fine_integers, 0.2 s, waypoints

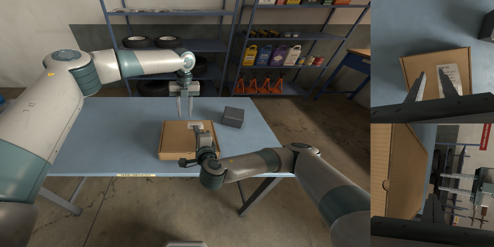R 590 -50 141, 97 12 -22, 22 0 98, 0. L 677 3 157, 0 -1 -100, 2 -100 1, 40. Base. Head 0 42. Camera 140 -1 581, 74 0 -67, 0 -100 0
58992,-5007,14067,13228,14555,11936,15,67740,338,15690,31313,269,36,4000,0,0,0,12,7335

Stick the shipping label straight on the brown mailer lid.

58761,-2361,13368,13098,14838,12174,0,67158,-1059,15330,31400,403,-48,4000,1,10,-4,16,7336
